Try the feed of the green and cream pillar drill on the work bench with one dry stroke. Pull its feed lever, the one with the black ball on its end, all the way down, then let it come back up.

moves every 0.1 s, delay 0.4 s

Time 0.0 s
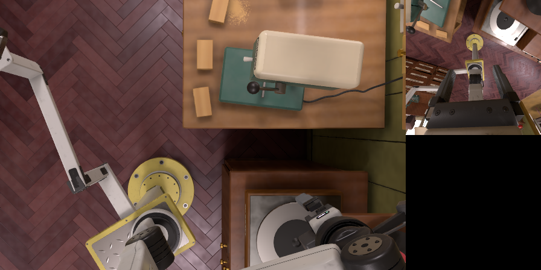C591 R544643216500600500551500414068

hold
R499502502501501501500
R498505505502503502500
R495510510505507503500
R492515516508511505500
R490520520509514507500
R490522522510515507500
R490522523511516507500
R490521523511516507500
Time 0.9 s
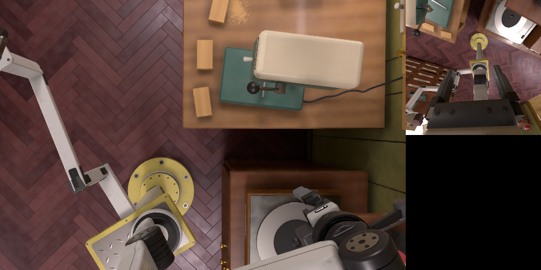C591 R542647220496600507542508410068

R491521523511515508500
R491521523511515508500
R491521523510516507500
R491521523510516507500
R492521523511515507500
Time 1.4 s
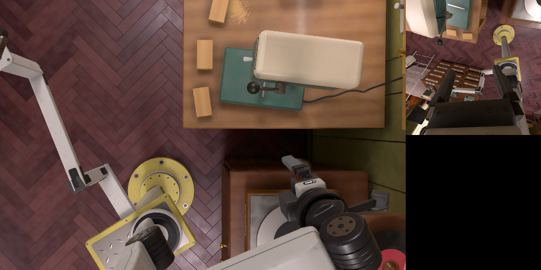C591 R537659232488595528514529405068

R492521523511515507500
R492520522511515507500
R492520522511516508500
R493520523511516508500
R494521524510515507500
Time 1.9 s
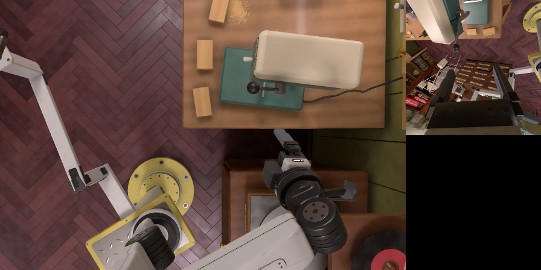C591 R532670244487586549483547413068

R494521523510515507500
R495520523511515507500
R496518523510515507500
R497516521509513506500
R498512516507510505500
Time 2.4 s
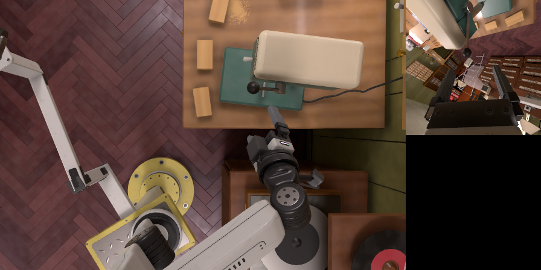C591 R529681256493573567453557433068

R500508510505507503500
R501504506503504502500
R500502502
hold
R500500500
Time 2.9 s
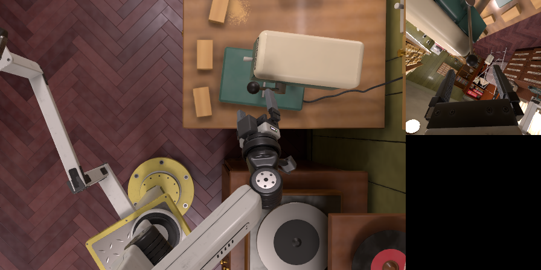C591 R528688266501562578435560453068

hold
R500501502
R500504506
R500508512
R500512517
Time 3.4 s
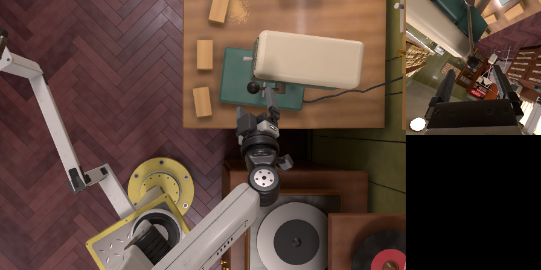C591 R528689266502562579434560455068

R501514519
R501512515
R500508510
hold
hold
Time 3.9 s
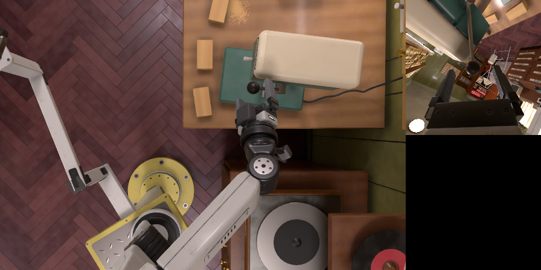C591 R528694273502562579434560454068

hold
R500500500500500500460
R500500500500500500460
R500500500500500500460
R500500500500500500468
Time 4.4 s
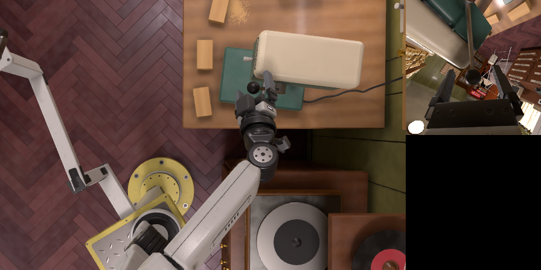C591 R528696276502562579434560454068

hold
hold
R500500500500500499500
R497502500500499497500
R494506500500496495500
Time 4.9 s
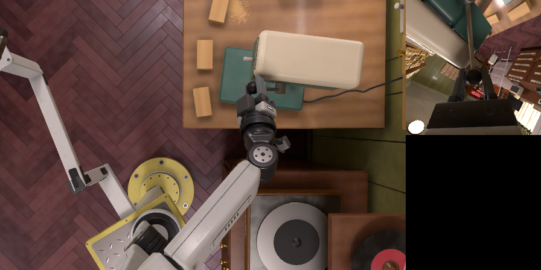C591 R528696276502562579434560454026

R489511501500492491500
R486516501499489488500
R485520501498488487500
R485522501497487486500
R487524501497487486500
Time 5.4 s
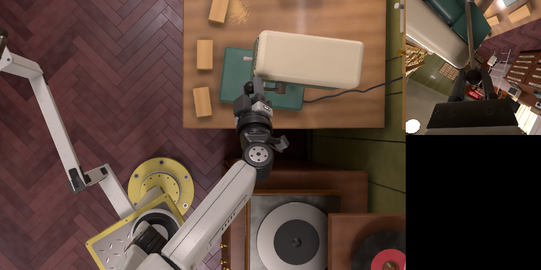C591 R526698276503560580441566453026

R489525501497487486500
R492525500497488486500
R494525500498488486500
R496525500498487486500
R498525500499487485500
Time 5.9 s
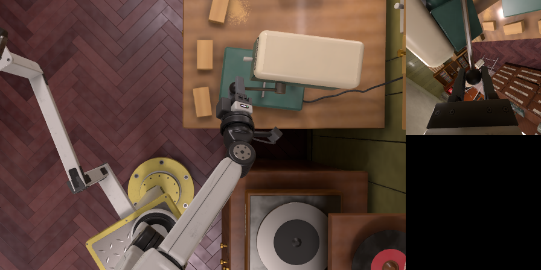C591 R519708277503560580471577443027

R501524500499488485500
R503524500500488485500
R505523499501487485500
R506523499501487485500
R507520499501488486500
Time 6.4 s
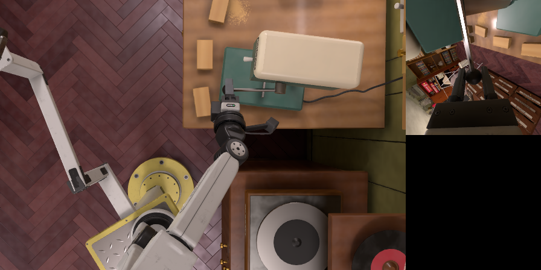C591 R517721277503562578504578438027

R507517499502490489500
R506512499502493493500
R504507499502495496500
R503505499
hold
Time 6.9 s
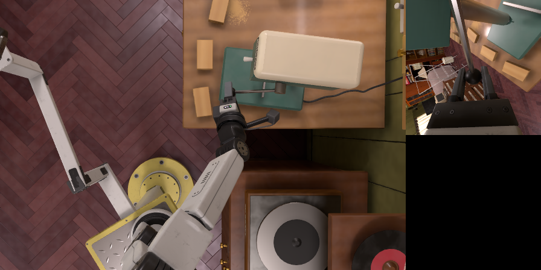C591 R520733277503563578535572440027

R503506499499499499500
hold
hold
R502504499499501500500
R500500499499502502500
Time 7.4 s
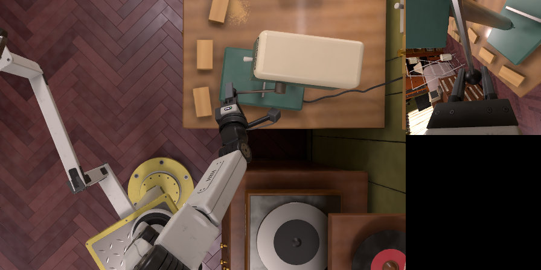C591 R520733277502561579540573444027

R497493499499506507500
R494485500499510512500
R493480500498512514500
R494476500498513515500
R496475499498513515500
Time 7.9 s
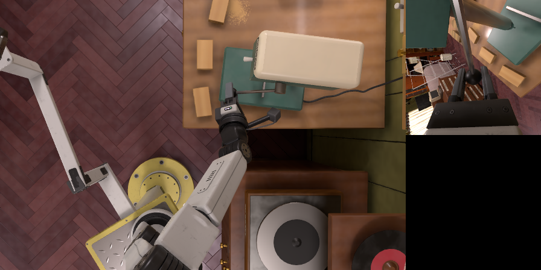C591 R519732277501560580536574444027

R498475499498513515500
R500476499498512514500
R502476499498512514500
R505476499498512515500
R507477499498512515500
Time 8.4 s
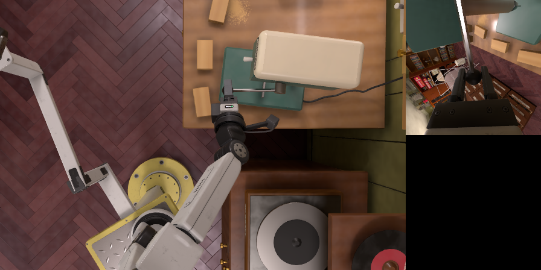C591 R517720277501560580502580440027

R509478498499512515500
R511478498499512515500
R513479498500513515500
R515479498500513515500
R516481498501512514500
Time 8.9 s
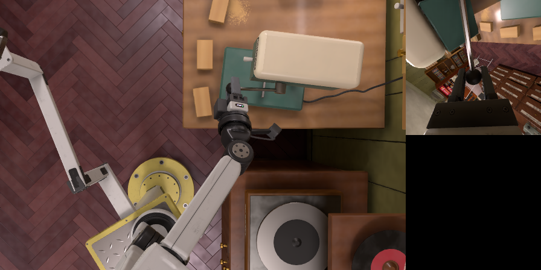C591 R519707277501561579468575442027

R516484498501511512500
R513488499502509509500
R510491499502507506500
R506495499
hold
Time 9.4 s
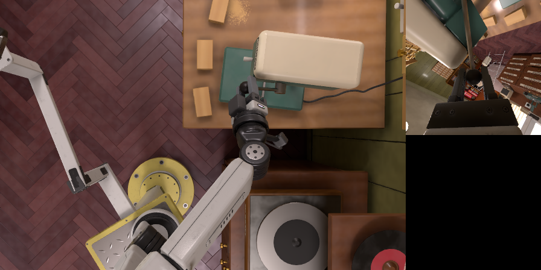C591 R526697276501563577439562450027

hold
R502499500503501499540
R502499500503501499540
R501499500502501499540
hold
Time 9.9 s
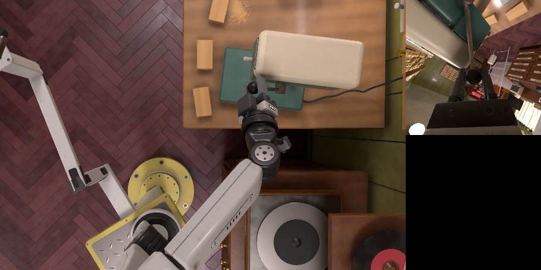C591 R528695275501563577433558453026

hold
hold
R500499499
R500495495
R500489488
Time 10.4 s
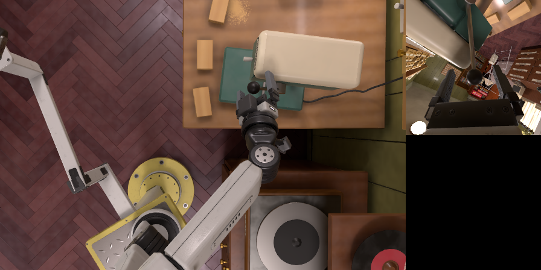C591 R529695275502562579433559455068

R501479480
R502471474
R503467474
R504469478
R503476486
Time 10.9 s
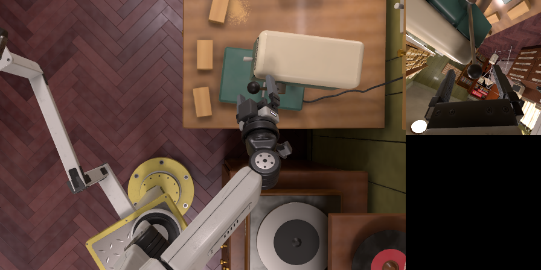C591 R529690271502562579433559455068

R502485493
R501493497
hold
hold
hold
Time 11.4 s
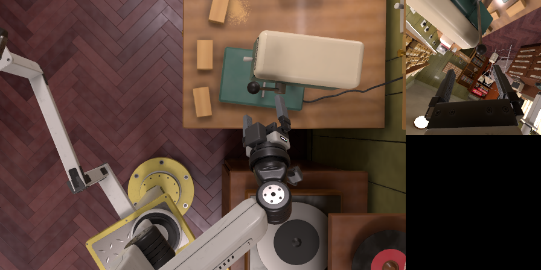C591 R530677261502562579433559455068

hold
hold
hold
hold
hold
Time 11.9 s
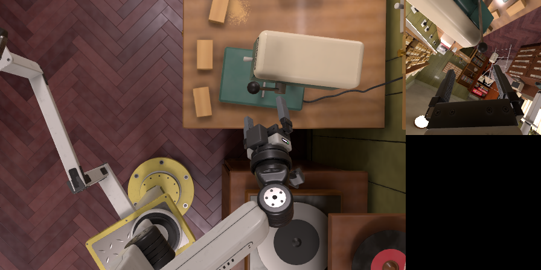C591 R530676261502562579433559455068

hold
hold
hold
hold
hold
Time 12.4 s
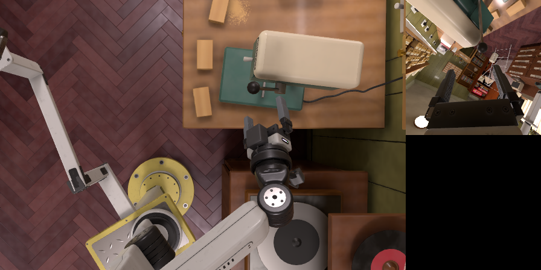C591 R530676261502562579433559455068

hold
hold
hold
hold
hold
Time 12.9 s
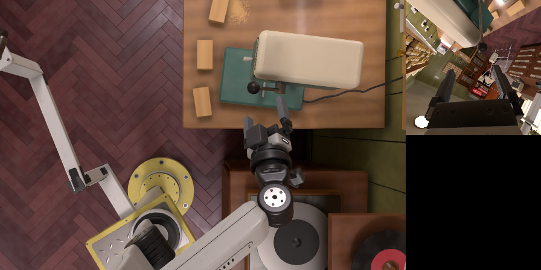C591 R530676261502562579433559455068

done
